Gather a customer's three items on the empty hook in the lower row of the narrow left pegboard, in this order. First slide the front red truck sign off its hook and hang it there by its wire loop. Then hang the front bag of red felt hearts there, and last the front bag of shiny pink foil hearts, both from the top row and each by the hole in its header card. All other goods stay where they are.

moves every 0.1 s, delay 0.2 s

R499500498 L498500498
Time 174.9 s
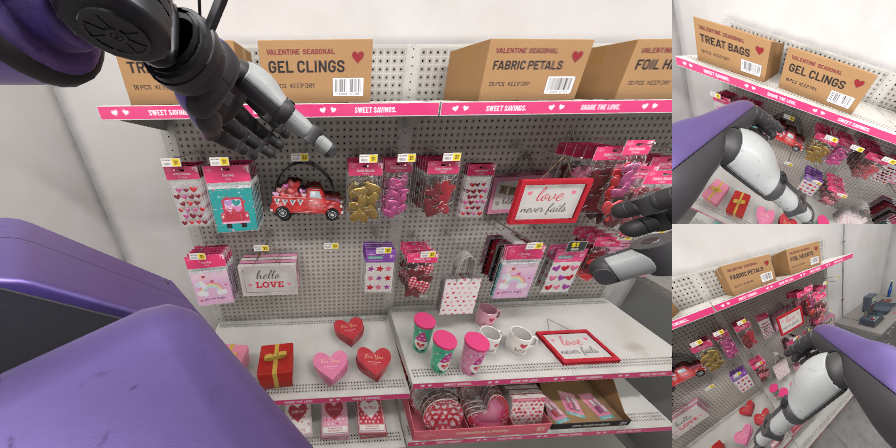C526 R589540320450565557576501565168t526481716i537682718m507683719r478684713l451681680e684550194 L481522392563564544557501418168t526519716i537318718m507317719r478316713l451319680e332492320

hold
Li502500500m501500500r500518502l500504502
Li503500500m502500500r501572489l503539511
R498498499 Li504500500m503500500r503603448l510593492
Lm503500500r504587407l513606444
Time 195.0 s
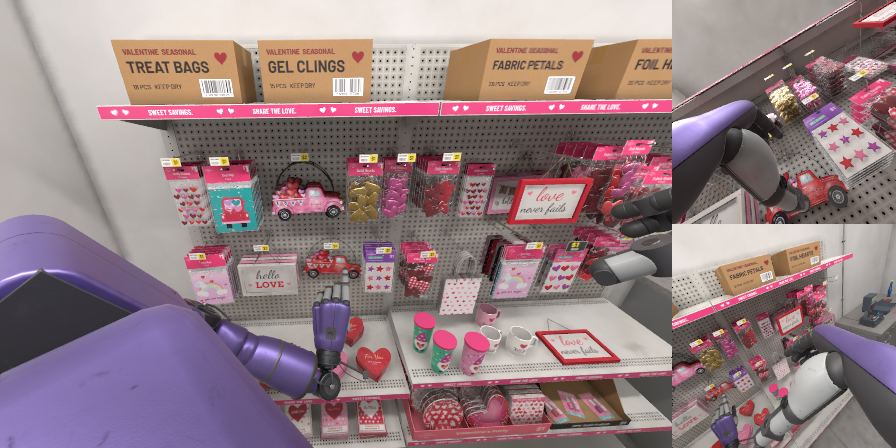C526 R589540320450565557576501565168t526481716i537682718m507683719r478684713l451681680e684551194 L508675459514503599499600497095t526500718i526336721m511424630r483429615l463432604e398637375

L520457482496506485500t500487500i500511500
L522456484497506484500t500489500i500512500
L522457486498506484500t500490500i500511500
L523457488498506484500t500490500i500511500e521502505
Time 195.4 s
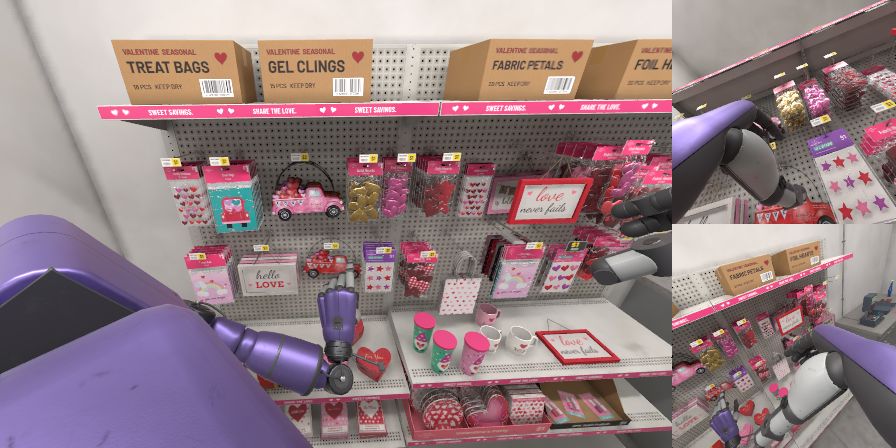C526 R589540320450565557576501565168t526481716i537682718m507683719r478684713l451681680e684551195 L517657453523508597520597488074t526485718i526346720m511424630r483429615l463432604e396636375

L524457490498506484500t500491500i500512500e524502507
L524457492497506484500t500491500i500512500e526503506
L524459494497506484500t500491500i500512500e526504505
L525459497497506484500t500491500i500512500e528504505
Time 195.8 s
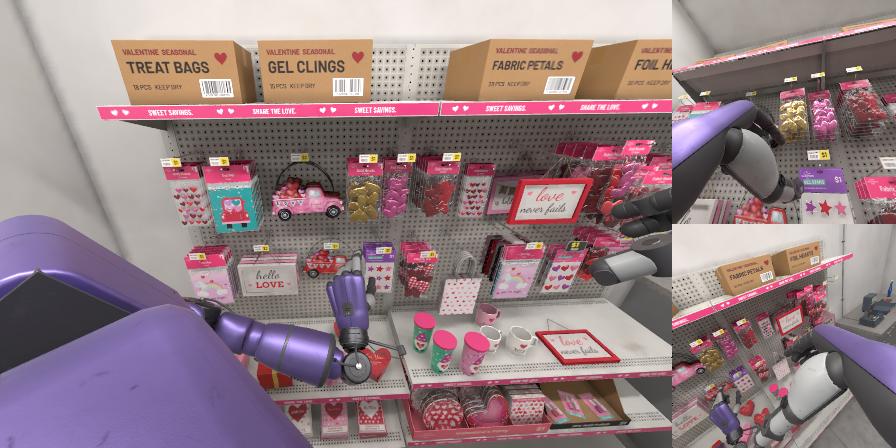C526 R589540320450565557576501565168t526481716i537682718m507683719r478684713l451681680e684551195 L529639448533507594542588478056t526474718i526360720m511424630r483429615l463432604e401636377

L526461498496506485500t500491500i500512500e530504505
L525460499497506485500t500491500i500513500e531503505
L526459499497507485500t500491500i500513500e533503505
L526460499496507485500t500490500i500513500e534503504
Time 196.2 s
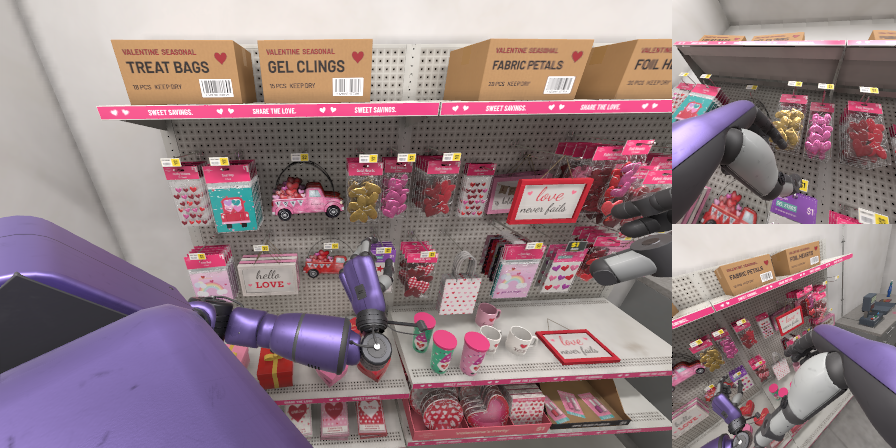C526 R589540320450565557576501565168t526481716i537682718m507683719r478684713l451681680e683551195 L541620448543504590560574468037t526462718i527375720m511424630r483429615l463432604e410636379

L526460499496506485500t500489500i500506500e536502503
L526460499496506485500t500494500i500505500e538501503
L526460499496506485500t500495500e539500503
L526461499496506485500t500498499i500506499m499500499r500500499e540500502
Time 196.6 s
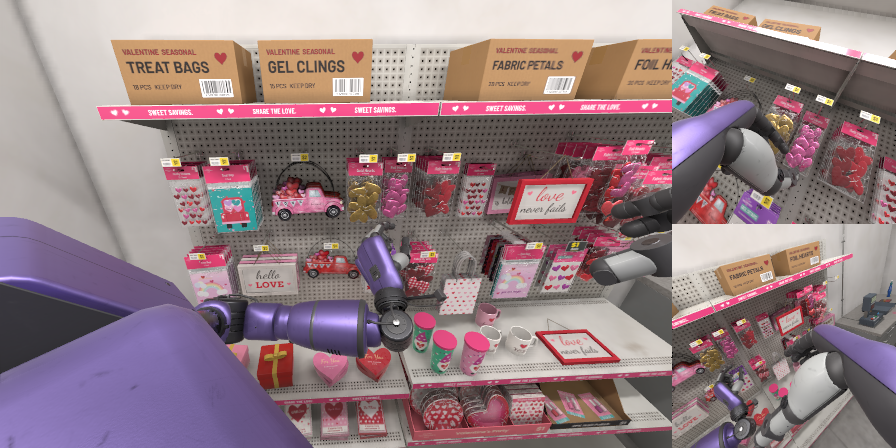C526 R589540320450565557576501565168t526481716i537682718m507683719r478684713l451681680e683551195 L554603448552499586572555457019t526450718i527386720m511424630r483429615l463432604e422637381

L526461499496507485500t500498500i500501500m499500500r500500501e541499501
L526461499495507485500e541497501
L525461500495506485500i500498500r500500501e542496501
L524462502496506486500m499500500e541494501
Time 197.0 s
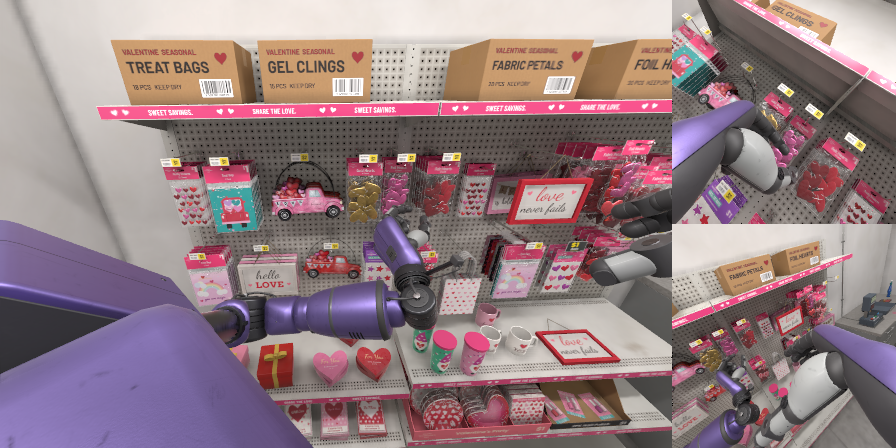C526 R589540320450565557576501565168t526481716i537682718m507683719r478684713l451681680e683550195 L567585448559492581578532446016t526448718i527389720m510424630r483429616l463432604e437637381

L524464505497506487500i501500500m499500500e538492501
L522465511497505490500m499500500e535489502
L518468514497504492500m499500500e531487503
L512477512499503495500i501499500m498500500e522489503
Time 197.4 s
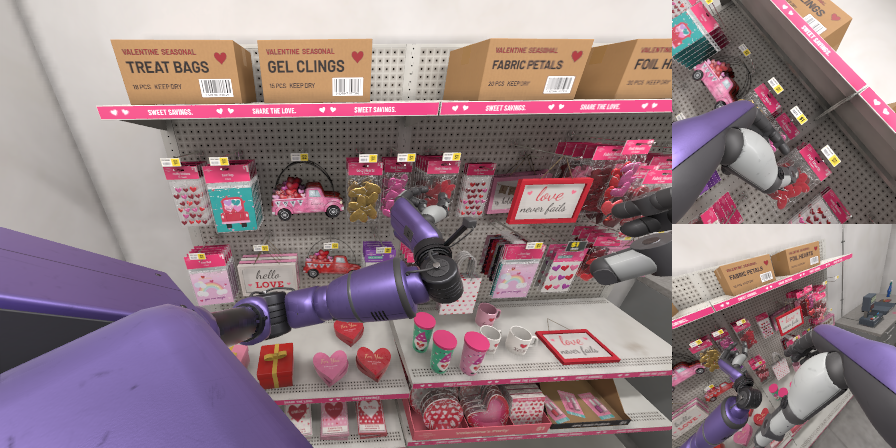C526 R589540320450565557576501565168t526481716i537682718m507683719r478684713l451681680e683550195 L578568451562485577578512439016t526448718i529389720m510424630r483429616l463432604e452633382

L506486507500502497500e515492501
L502493502i501499500m498500500
hold
Li500499500m498500500
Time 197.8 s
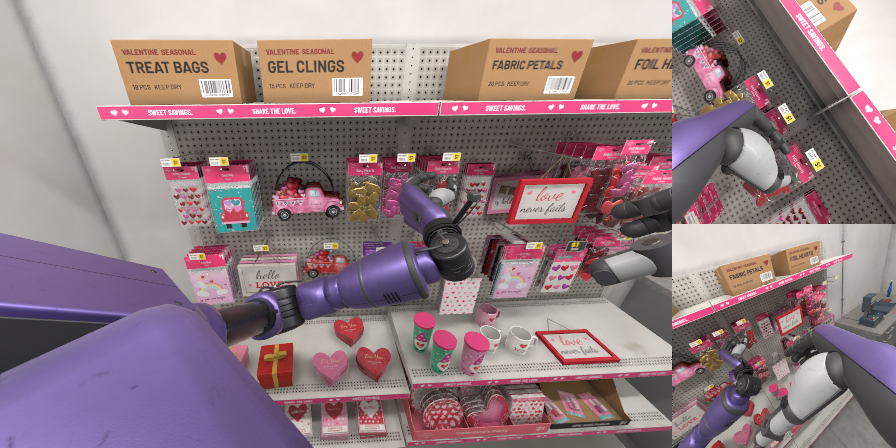C526 R589540320450565557576501565168t526481716i537682718m507683719r478684713l451681680e683551195 L583561455563482575577506437016t526448718i530389720m508423630r483429616l463432604e457630383

Li500499500
Lm498501500
Li501498500m498501499
L498499499m497501499
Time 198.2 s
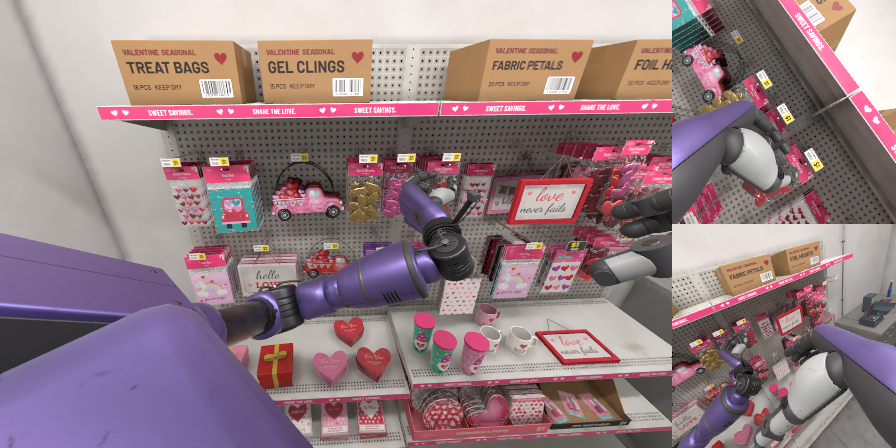C526 R589540320450565557576501565168t526481716i537682718m507683719r478684713l451681680e683551195 L583561455564482575577507436016t526449718i532390720m506423631r483429616l463432604e457630383

Li501498500
L498499498i501498500m497500499
hold
Li500498500
hold
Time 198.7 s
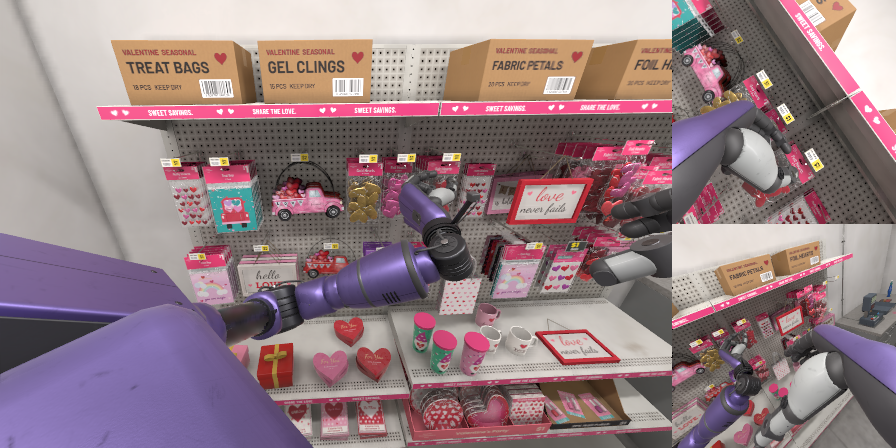C526 R589540320450565557576501565168t526481716i537682718m507683719r478684713l451681680e683551195 L582562455564482575577507436016t526449718i535390719m504423630r483429616l463432604e456630383

L498499501
L497499506500500499500
L496499513501500498500
L495500521502500497500
L494501526503501496500e499495504
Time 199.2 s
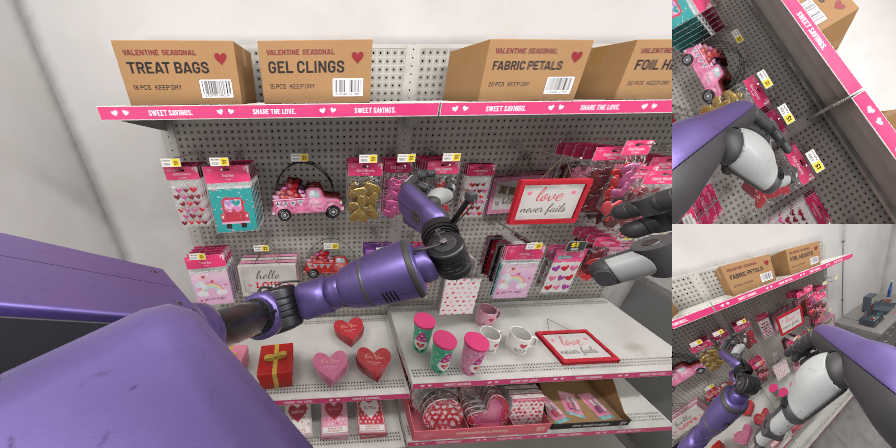C526 R589540320450565557576501565168t526481716i537682718m507683719r478684713l451681680e683551195 L582562459563481575577506437016t526449718i535390719m504423630r483429616l463432604e456630384

L494501525503501497500e500498502
L495500521502500498500e507504496
L497500515e512506493
L499499510e514503494
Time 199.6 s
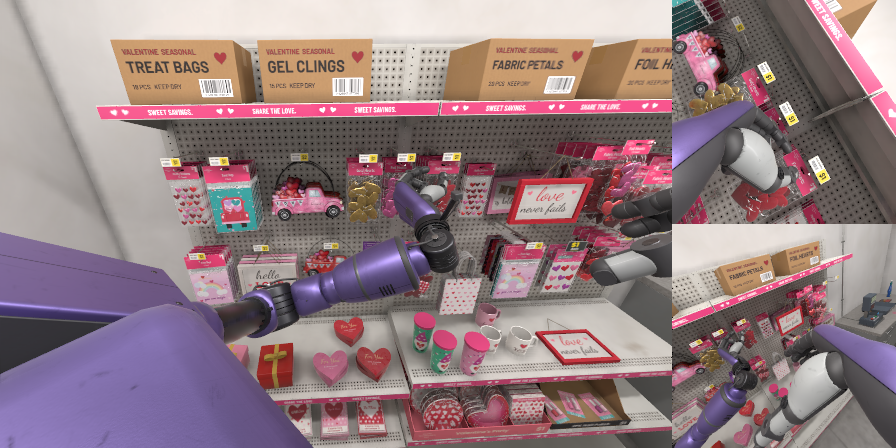C526 R589540320450565557576501565168t526481716i537682718m507683719r478684713l451681680e684550194 L580562470563475574577505436016t526448718i535390719m504423630r483429616l463432604e453630384

L500499508
L500499506
hold
L498499499
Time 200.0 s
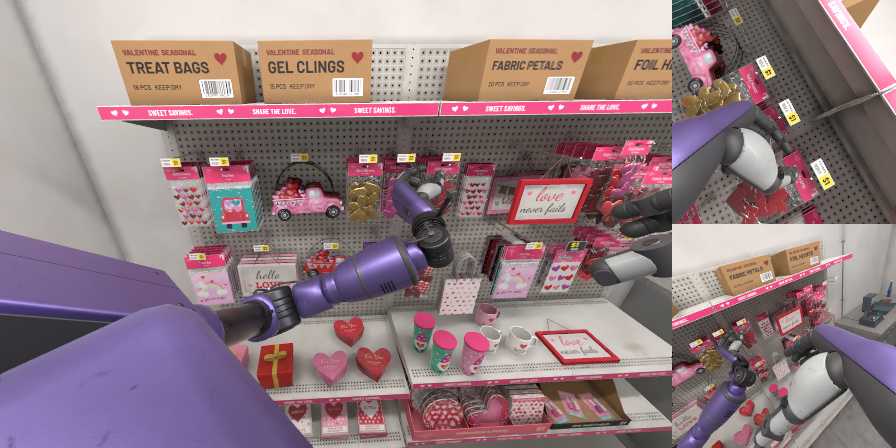C526 R589540320450565557576501565168t526481716i537682718m507683719r478684713l451681680e683551195 L580562475563475574577505436016t526448718i535390719m504423630r483429616l463432604e454632383

hold
hold
hold
L501498502e513500497
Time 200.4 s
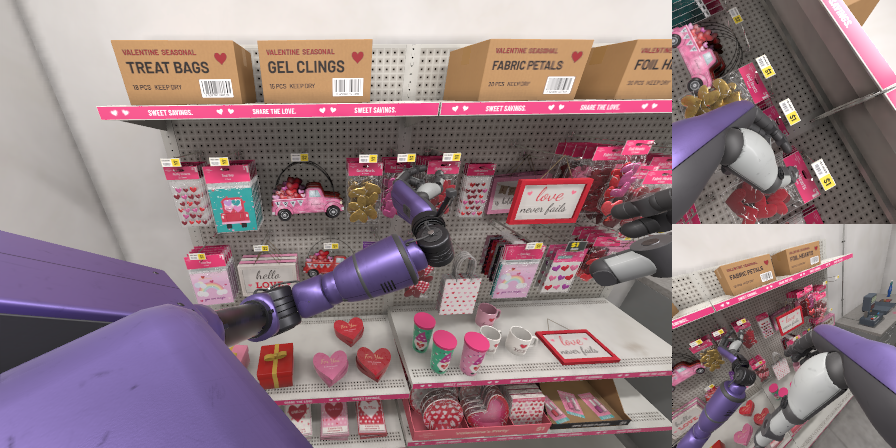C526 R589540320450565557576501565168t526481716i537682718m507683719r478684713l451681680e683551195 L580562475562475574577505437016t526448718i535390719m504423630r483429616l463432604e454632383

L502498505501501499500e516503494
L503499505e517504493
L503499504e518503493
L503499503
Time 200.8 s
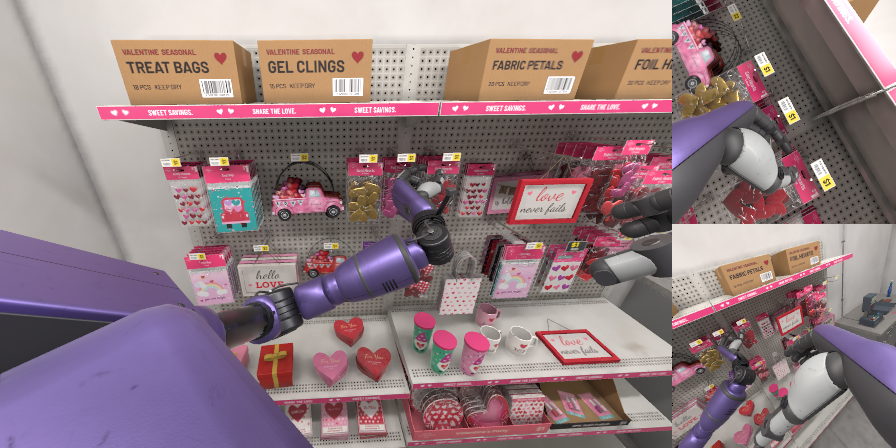C526 R589540320450565557576501565168t526481716i537682718m507683719r478684713l451681680e683551195 L582562477563474573577505436016t526448718i535390719m504423630r483429616l463432604e456633381

L505498501t500499500i499497501
L507498499500500500500
L508498498500501500500t500497500i499498500
L509498497500503500500i499500500
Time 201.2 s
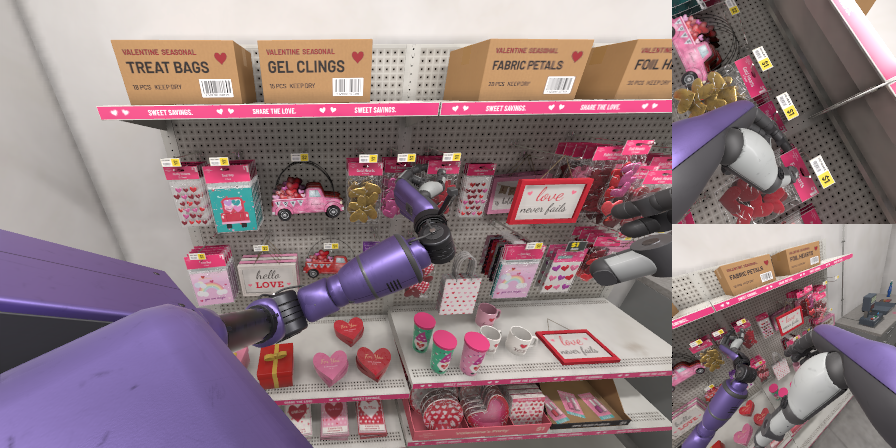C526 R589540320450565557576501565168t526481716i537682718m507683719r478684713l451681680e683550195 L584562479563474573576505436016t527448718i535389720m504423630r483429616l463432604e459634380

L509497496500504501500t500496500
L505498496500503501500i498503500m501500500
L502498495501502501500t500496499i496498499m502500499r500500499
L501498495501502501500t499497500i495498500m503500500
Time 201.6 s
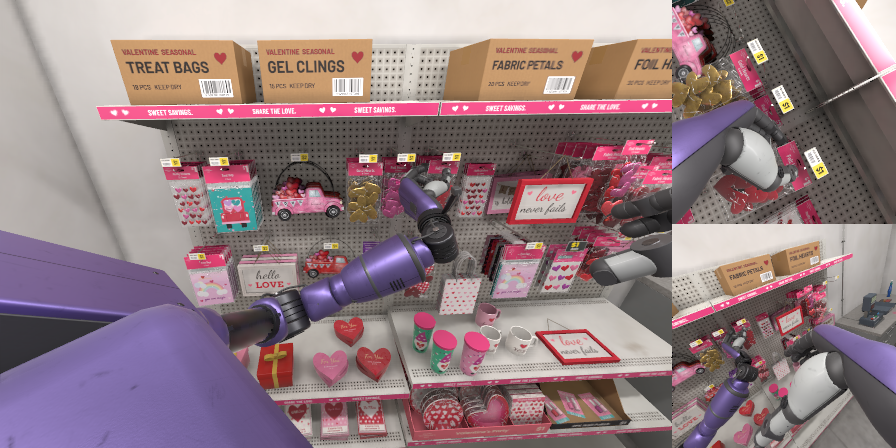C526 R589540320450565557576501565168t526481716i537682718m507683719r478684713l451681680e683551195 L589561478566474570574505433011t527444718i535390720m504424630r483429616l463432604e460633380

L500498496t499496500i496506500m503500501
L499499496501501500500t500497500i497506500
L500499494t500497500i498510500m502500501
Lt500496499i498501499m501500499
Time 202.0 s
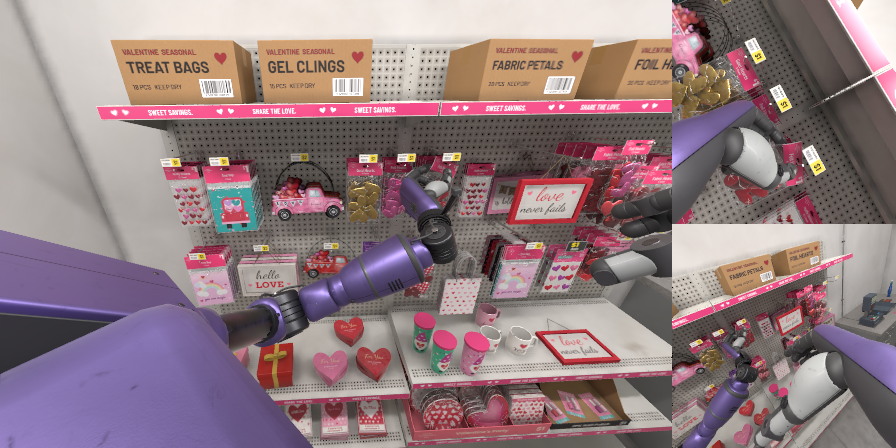C526 R589540320450565557576501565168t526481716i537682718m507683719r478684713l451681680e683551195 L589561476568474569572507431005t526440718i531393720m508424630r483429615l463432604e459634380

L499498498500500501500t500499500i498502500m501500500
Lt500499499i499502499
Lt501496499i500506499m501500497r500500497l500499497
Lt501491497i501510497m501501494r500500495l501499495
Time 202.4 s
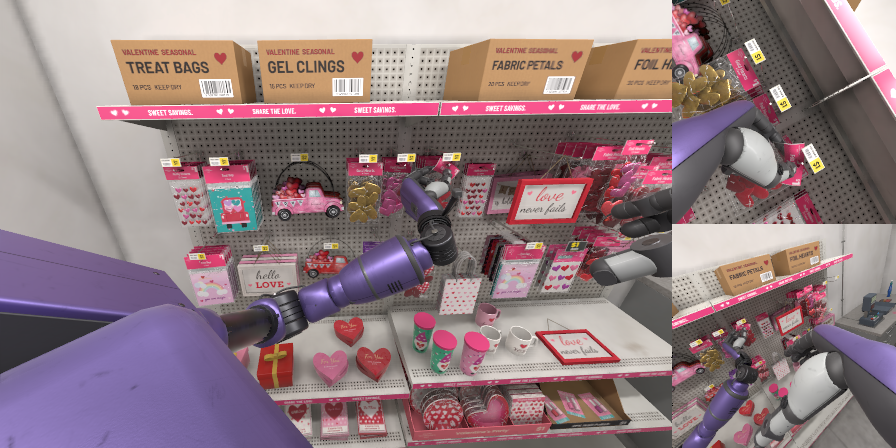C526 R589540320450565557576501565168t526481716i537682718m507683719r478684713l451681680e683551195 L590561475568474569572508431001t526437717i529396719m509424630r483429615l463432604e459634380

Lr500500495
Li499506498m501500494r500500495l501499496
Li499503499m501500494r500499495l501499496
Lr500499495l501499496
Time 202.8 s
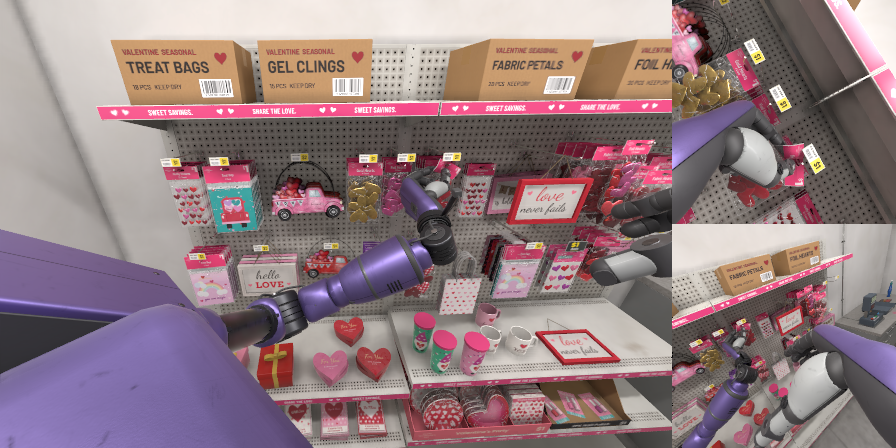C526 R589540320450565557576501565168t526481716i537682718m507683719r478684713l451681680e683551195 L590561475568474568572508431000t527431715i530404717m511425623r483430610l463431599e459634380

Lt500496499m500500495r499499495l501499496
Lm500500495r499499495l500499496
Lm500500495r499499495l500499496
L499498498i500503499m500500495r500499496l500499497
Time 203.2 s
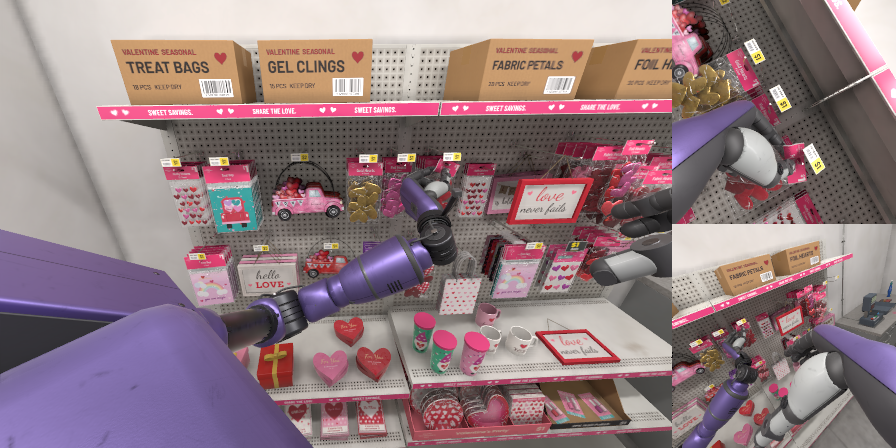C526 R589540320450565557576501565168t526481716i537682718m507683719r478684713l451681680e683551195 L590561475568474568572508431000t526432715i529405717m512424617r483429604l463429593e459634380

Lt502495499m500499496r500498497l500499497
Lm500498497r500498498l500498498
L499498499m500498498r499498498
Lr499497498
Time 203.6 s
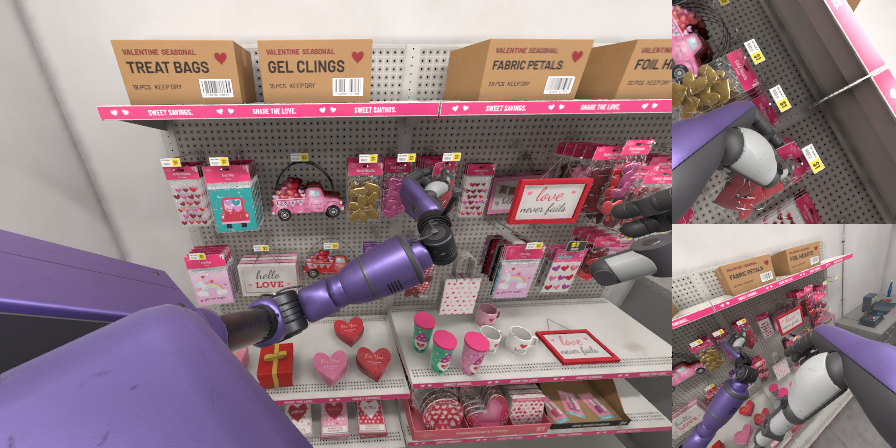C526 R589540320450565557576501565168t526481716i537682718m507683719r478684713l451681680e683551195 L590561475568474568572508431000t527431716i529405717m512423611r483427599l462427589e459634380

hold
hold
Lm499500499
hold
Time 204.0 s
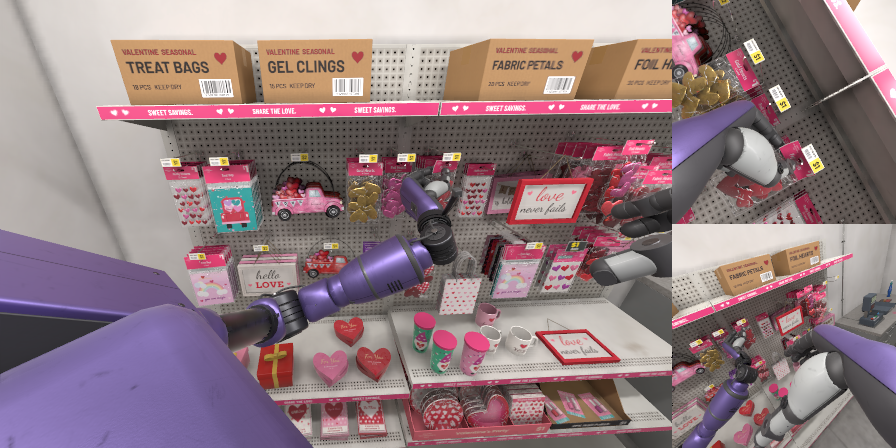C526 R589540320450565557576501565168t526481716i537682718m507683719r478684713l451681680e683551195 L590561475568474568572508431000t527431716i529404717m512421610r482425598l461426589e459634380

hold
hold
hold
hold
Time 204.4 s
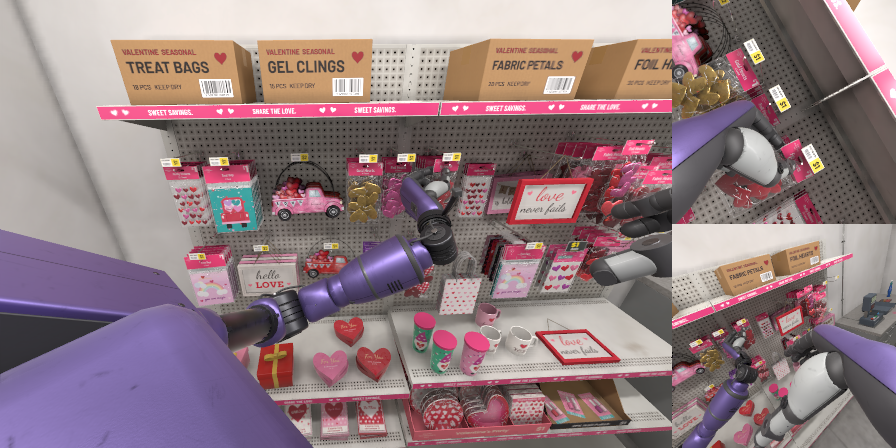C526 R589540320450565557576501565168t526481716i537682718m507683719r478684713l451681680e683551195 L590561475568474568572508431000t527432716i529404717m511421610r482425598l461426589e459634380

hold
hold
hold
hold
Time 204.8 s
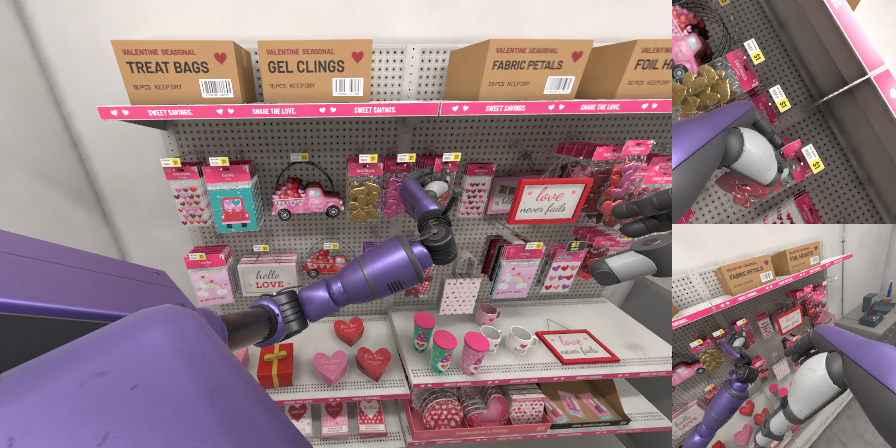C526 R589540320450565557576501565168t526481716i537682718m507683719r478684713l451681680e683551195 L590561475568474568572508431000t527432716i529404717m511421610r482425598l461426589e459634380

hold
hold
hold
hold
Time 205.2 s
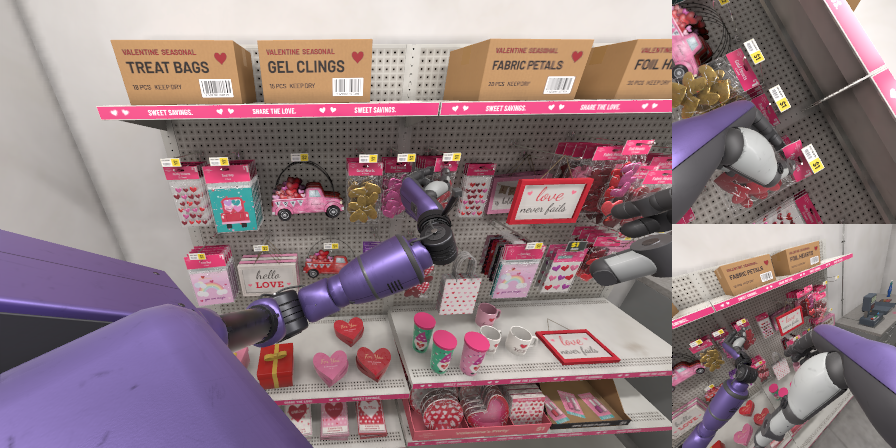C526 R589540320450565557576501565168t526481716i537682718m507683719r478684713l451681680e683551195 L590561475568474568572508431000t527432716i529404717m511421610r482425598l461426589e459634380

hold
hold
hold
hold
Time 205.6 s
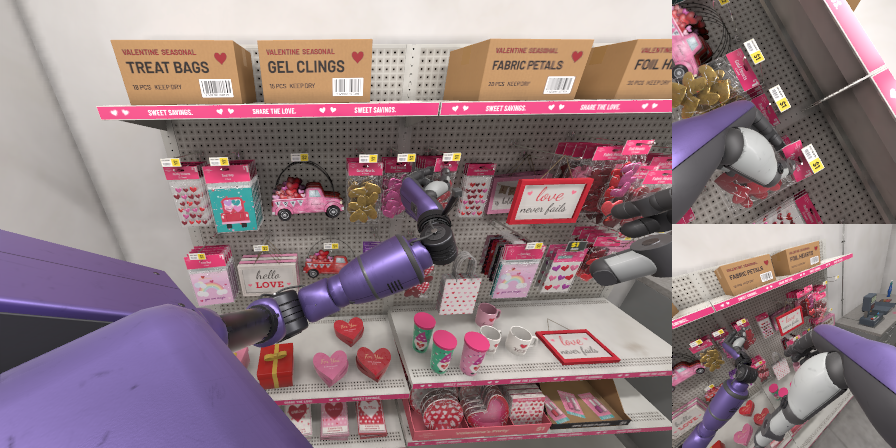C526 R589540320450565557576501565168t526481716i537682718m507683719r478684713l451681680e683551195 L590561475568474568572508431000t527432716i529404717m511421610r482425598l461426589e459634380

hold
hold
hold
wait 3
Li501505499
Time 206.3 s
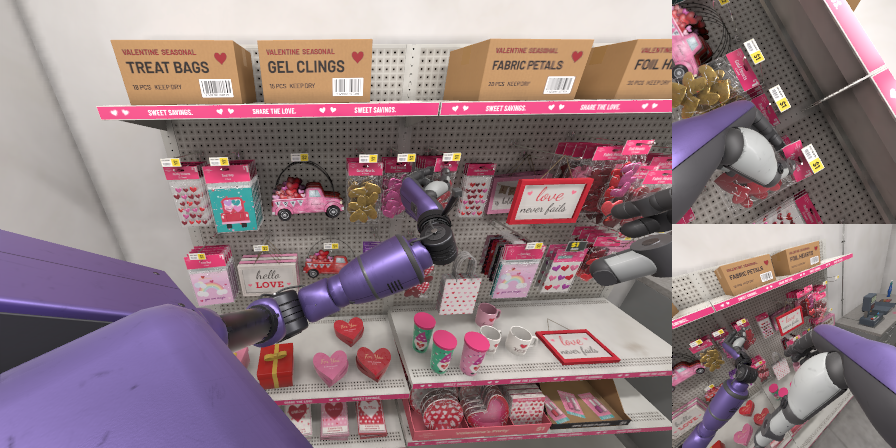C526 R589540320450565557576501565168t526481716i537682718m507683719r478684713l451681680e683551195 L590561475568474568572508431000t527432716i529404717m511421610r482425598l461426589e459634380

hold
hold
Lt500495499
Lt500495499
hold
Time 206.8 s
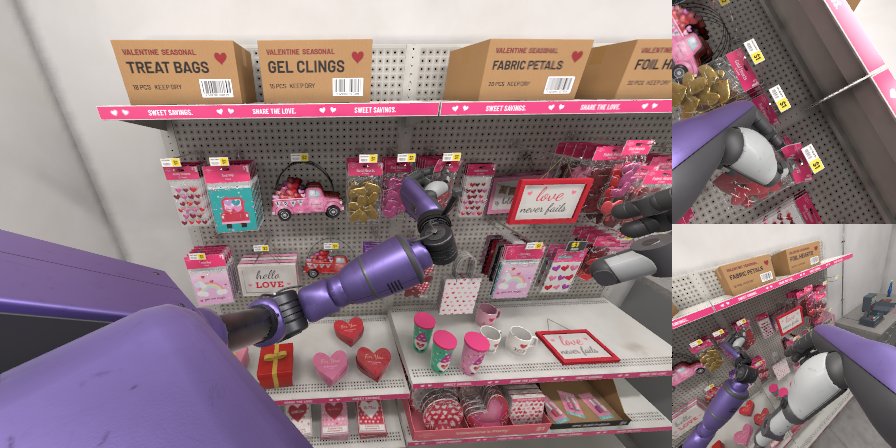C526 R589540320450565557576501565168t526481716i537682718m507683719r478684713l451681680e683551195 L590561475568474568572508431000t527431716i529404718m511421610r482425598l461426589e459634380

Lt501495499i501506498
hold
hold
Lt501494498
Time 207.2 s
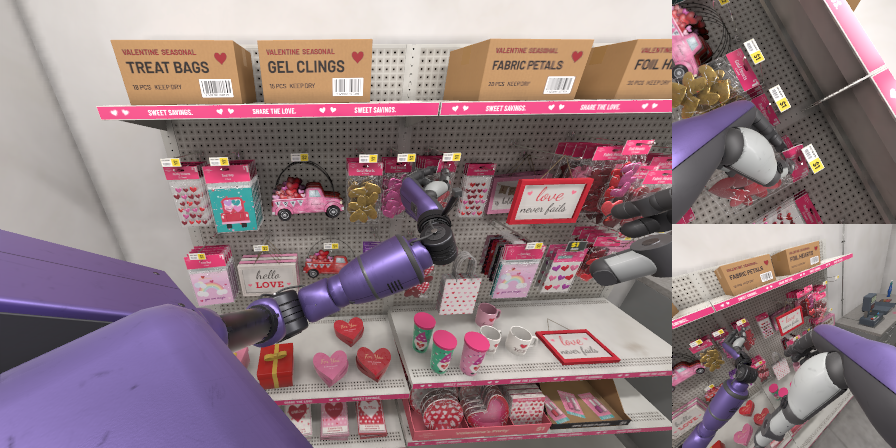C526 R589540320450565557576501565168t526481716i537682718m507683719r478684713l451681680e683551195 L590561475568474568572508431000t526430716i529404718m511421610r482425598l461426589e459634380

Li500506498
hold
hold
hold
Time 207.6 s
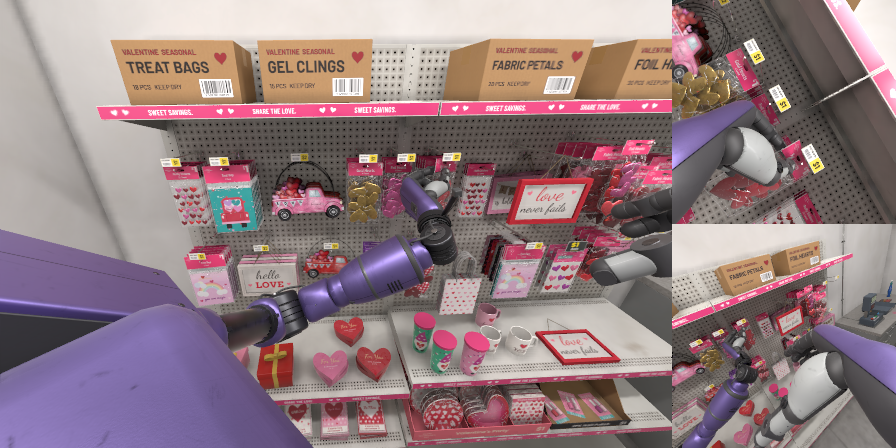C526 R589540320450565557576501565168t526481716i537682718m507683719r478684713l451681680e683551195 L590561475568474568572508431000t526431716i529404718m511422610r482425598l461426589e459634380

hold
hold
hold
hold
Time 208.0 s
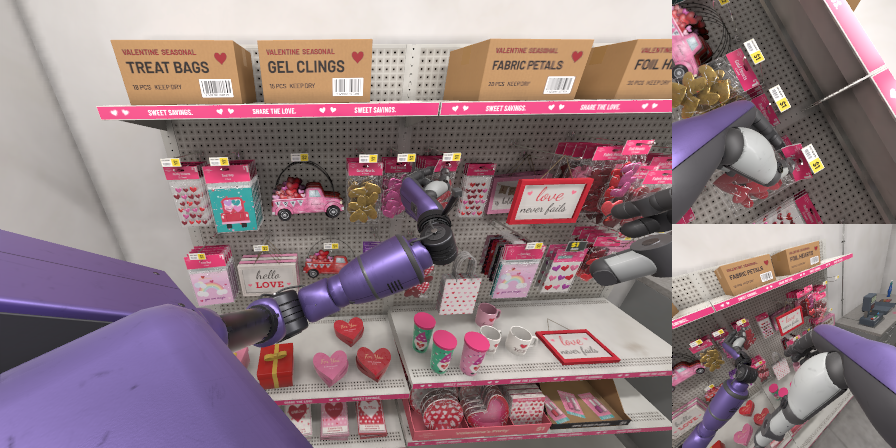C526 R589540320450565557576501565168t526481716i537682718m507683719r478684713l451681680e683551195 L590561475568474568572508431000t527430716i528404718m511422610r482425598l461426589e459634380

hold
hold
hold
hold
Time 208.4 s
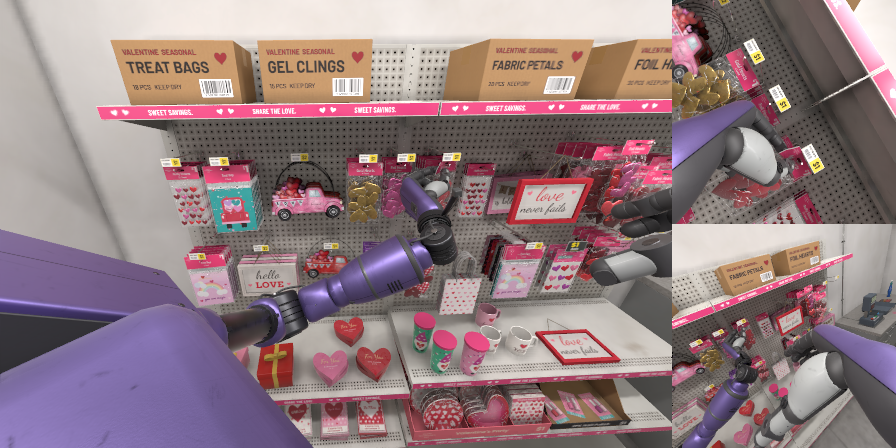C526 R589540320450565557576501565168t526481716i537682718m507683719r478684713l451681680e683551195 L590561475568474568572508431000t526430716i528403718m511422610r482425598l461426589e459634380

hold
hold
hold
hold
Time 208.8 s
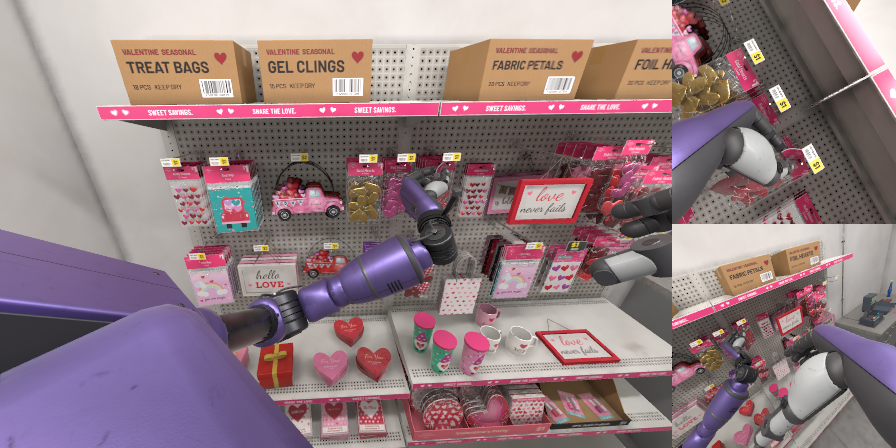C526 R589540320450565557576501565168t526481716i537682718m507683719r478684713l451681680e683551195 L590561475568474568572508431000t526430716i528403718m511422610r482425598l461426589e459634380

hold
hold
hold
hold
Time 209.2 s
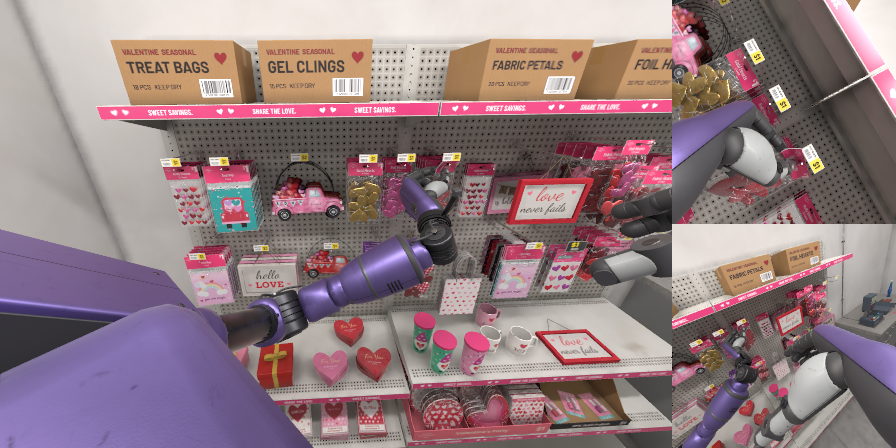C526 R589540320450565557576501565168t526481716i537682718m507683719r478684713l451681680e683551195 L590561475568474568572508431000t525430716i528403718m511422610r482425598l461426589e459634380

hold
hold
hold
hold
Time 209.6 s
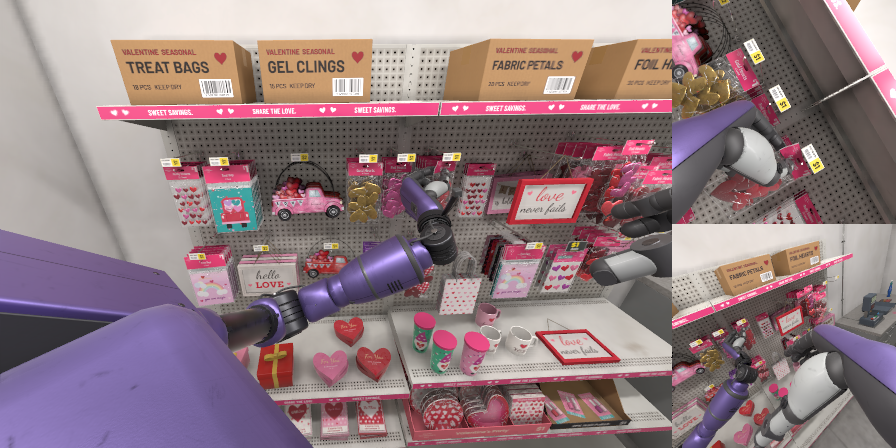C526 R589540320450565557576501565168t526481716i537682718m507683719r478684713l451681680e683551195 L590561475568474568572508431000t524430716i528403718m511422610r482425598l461426589e459634380

hold
hold
hold
hold
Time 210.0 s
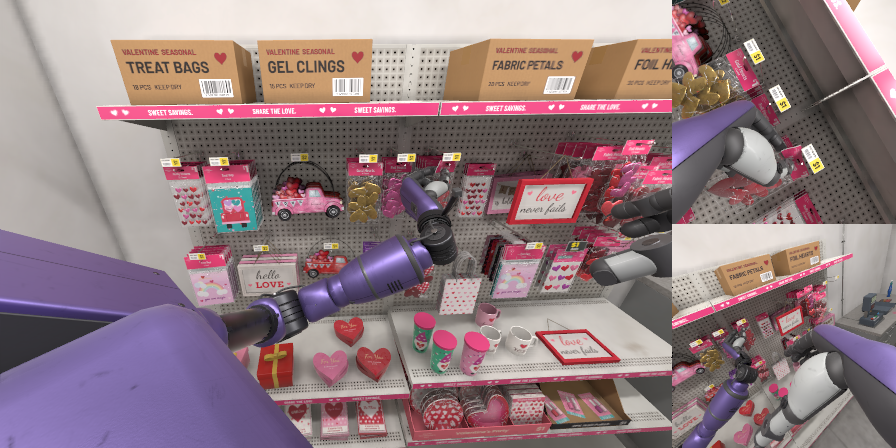C526 R589540320450565557576501565168t526481716i537682718m507683719r478684713l451681680e683551195 L590561475568474568572508431000t525430715i528403718m511422610r482425598l461426589e459634380

hold
hold
hold
hold
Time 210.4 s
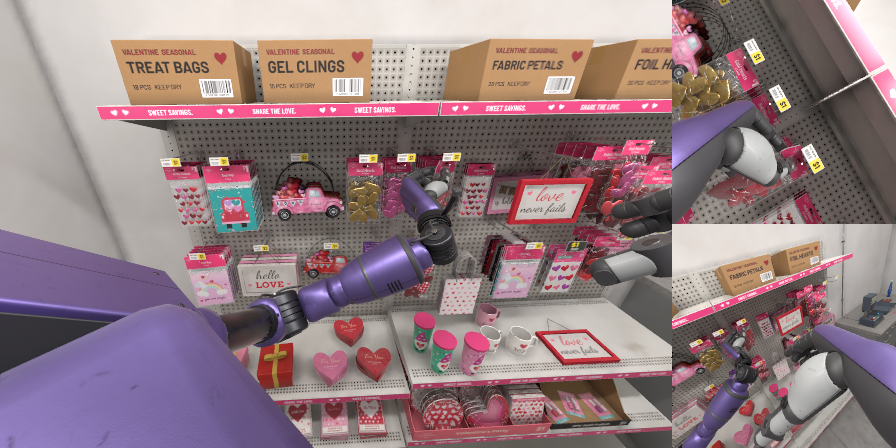C526 R589540320450565557576501565168t526481716i537682718m507683719r478684713l451681680e683551195 L590561475568474568572508431000t526431716i529404718m511422609r482425598l461426589e459634380

hold
hold
hold
hold
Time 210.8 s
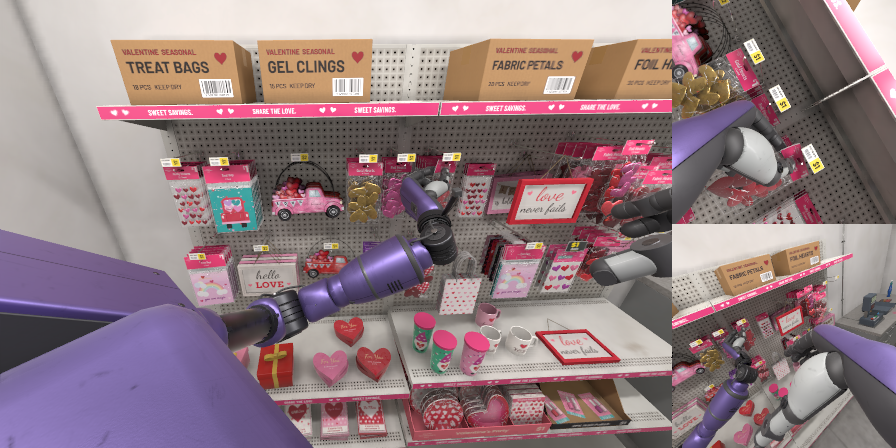C526 R589540320450565557576501565168t526481716i537682718m507683719r478684713l451681680e683551195 L590561475568474568572508431000t526430716i528403718m511422610r482425598l461426589e459634380

hold
hold
hold
hold
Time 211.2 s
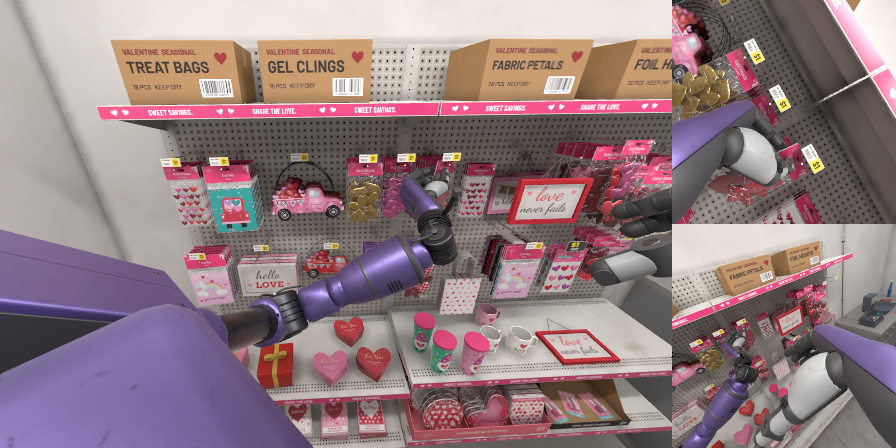C526 R589540320450565557576501565168t526481716i537682718m507683719r478684713l451681680e683551195 L590561475568474568572508431000t526429715i528404718m511422610r482425598l461426589e459634380

hold
hold
hold
hold
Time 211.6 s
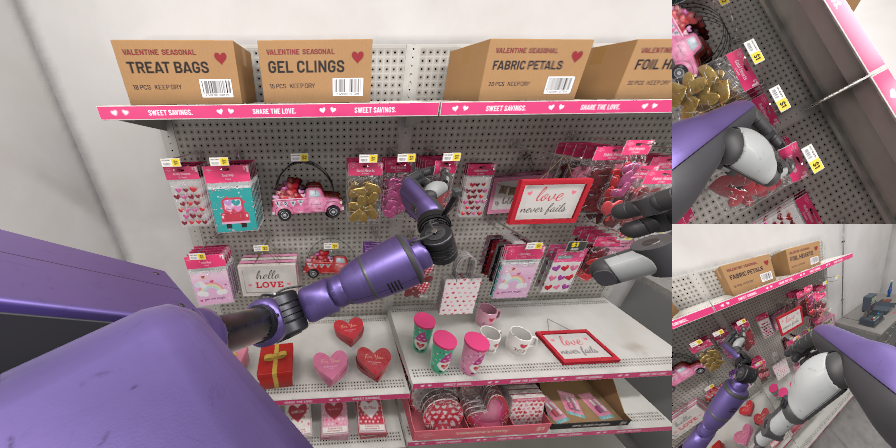C526 R589540320450565557576501565168t526481716i537682718m507683719r478684713l451681680e683551195 L590561475568474568572508431000t526430715i529404718m511422609r482425598l461426589e459634380

hold
hold
hold
hold
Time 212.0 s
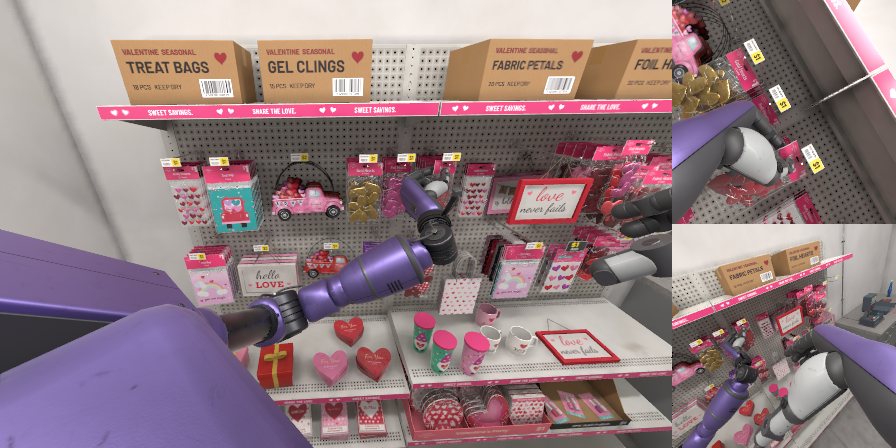C526 R589540320450565557576501565168t526481716i537682718m507683719r478684713l451681680e683551195 L590561475568474568572508431000t527430716i529404718m511422609r482425598l461426589e459634380

hold
hold
hold
hold
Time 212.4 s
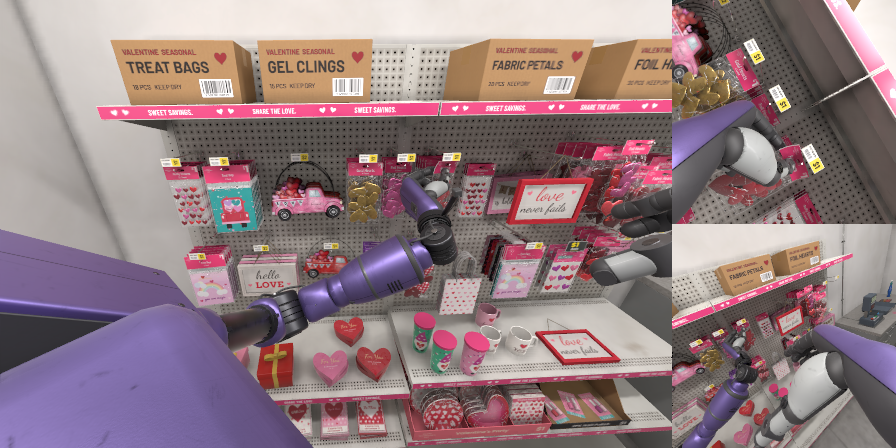C526 R589540320450565557576501565168t526481716i537682718m507683719r478684713l451681680e683551195 L590561475568474568572508431000t526431716i529405718m511422609r482425598l461426589e459634380

hold
hold
hold
hold
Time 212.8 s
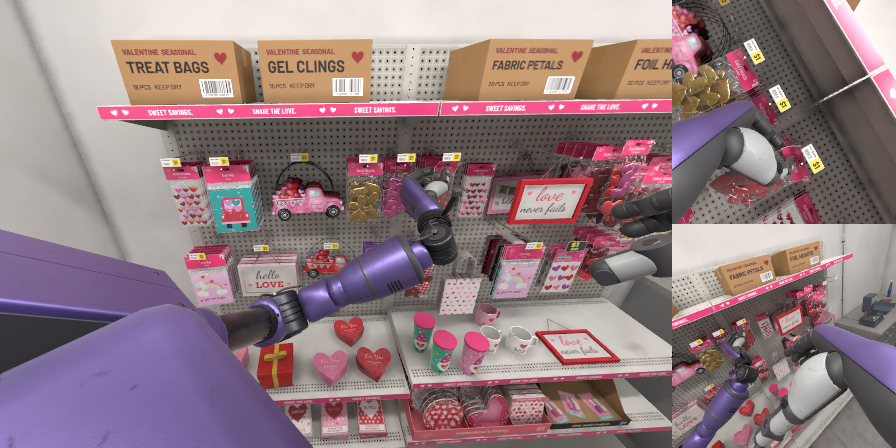C526 R589540320450565557576501565168t526481716i537682718m507683719r478684713l451681680e683551195 L590561475568474568572508431000t525431716i529404718m511422609r482425598l461426589e459634380

hold
hold
hold
hold
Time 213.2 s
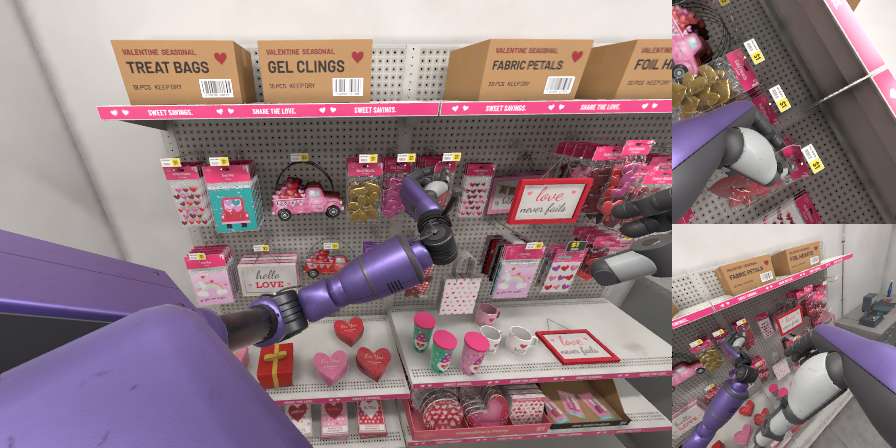C526 R589540320450565557576501565168t526481716i537682718m507683719r478684713l451681680e683551195 L590561475568474568572508431000t525430716i528404718m511422609r482425598l461426589e459634380

hold
hold
hold
hold
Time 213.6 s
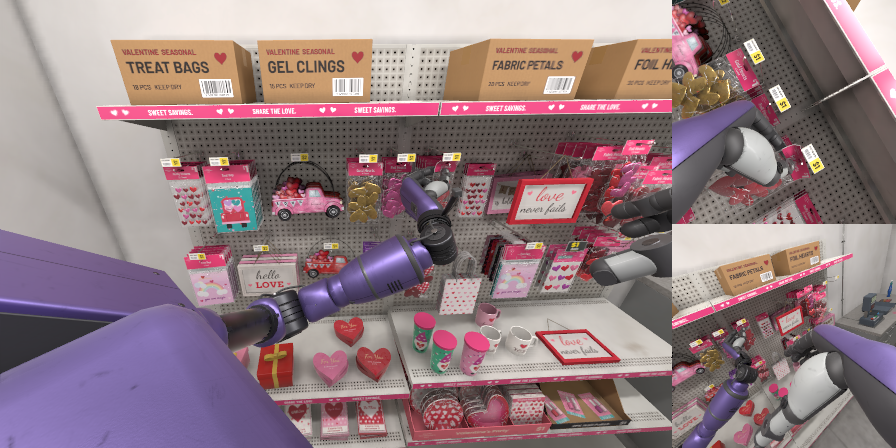C526 R589540320450565557576501565168t526481716i537682718m507683719r478684713l451681680e683551195 L590561475568474568572508431000t526430716i528404718m511422609r482425598l461426589e459634380

hold
hold
hold
hold
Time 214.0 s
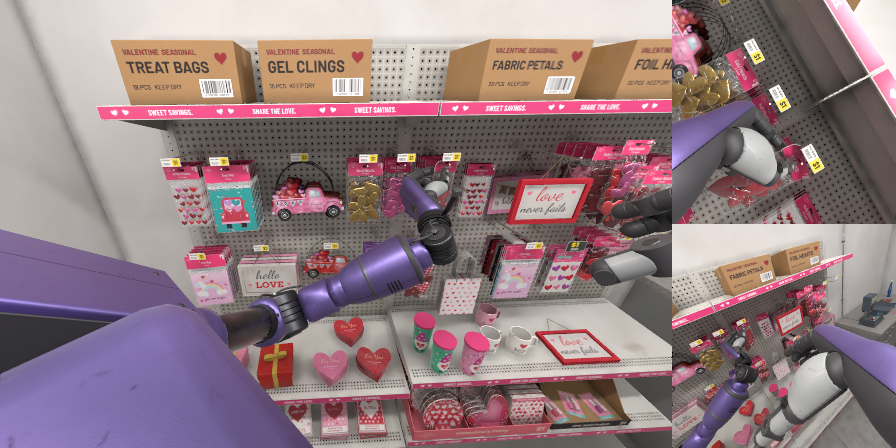C526 R589540320450565557576501565168t526481716i537682718m507683719r478684713l451681680e683551195 L590561475568474568572508431000t526430716i528404718m511422609r482425598l461426589e459634380

hold
hold
hold
hold
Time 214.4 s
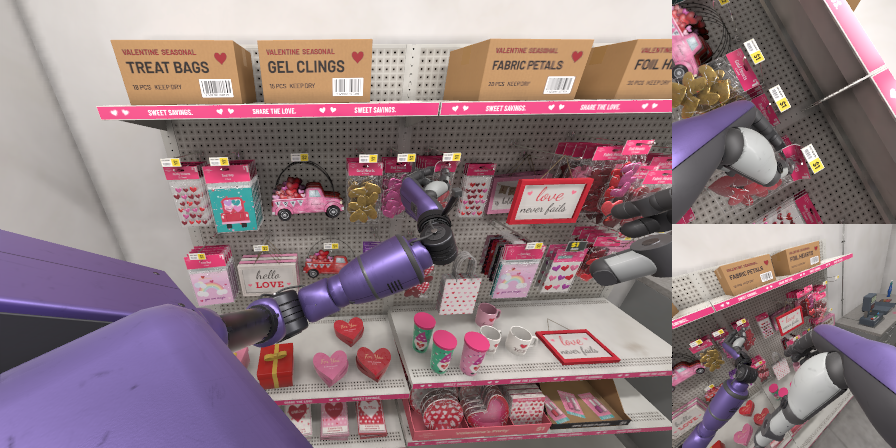C526 R589540320450565557576501565168t526481716i537682718m507683719r478684713l451681680e683551195 L590561475568474568572508431000t526431716i528404718m511422609r482425598l461426589e459634380

hold
hold
hold
hold
